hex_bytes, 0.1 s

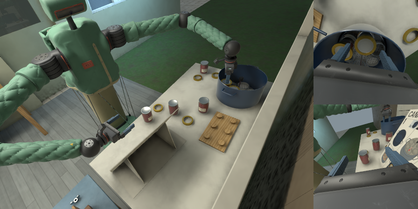R -263 629 538, 61 14 78, 78 1 -62, 110. L 384 693 898, 1 100 0, 26 0 97, 87. Base. Camera 1621, -10 70 71, 99 14 0

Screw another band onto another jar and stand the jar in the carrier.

80080080080080080000084A7DC7568007FB784301800800800
